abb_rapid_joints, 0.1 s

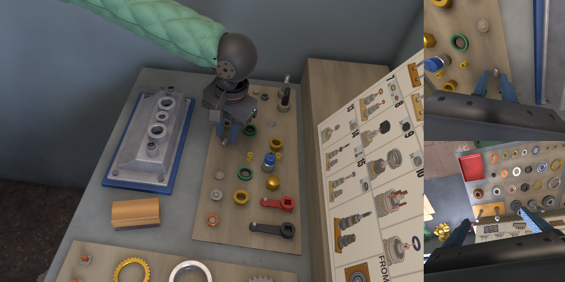R joints 108 43 -88 118 -72 96 -104, 633 -105 400, 0 0 -100, 0 100 0, 110. L joints 76 74 -90 94 85 -77 78, 726 620 37, 0 -1 -100, -85 53 0, 26. Torso joints 669. Base. Camera 710 112 601, -2 65 -76, 100 6 2
T_ROB_R: MoveAbsJ [108.4,42.6,-88.1,117.8,-71.6,96.1,-103.6], vmax, fine, tool0;
T_ROB_R: g_MoveTo 110.0;
T_ROB_L: MoveAbsJ [76.3,74.0,-90.2,93.7,85.5,-76.6,78.2], vmax, fine, tool0;
T_ROB_L: g_MoveTo 26.3;
Set_torso [669.2];
Set_base [0.0,0.0,0.0];

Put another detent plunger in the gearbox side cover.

T_ROB_L: MoveAbsJ [75.8,73.3,-89.3,90.3,91.3,-78.1,74.3], vmax, fine, tool0;
T_ROB_L: g_MoveTo 21.3;
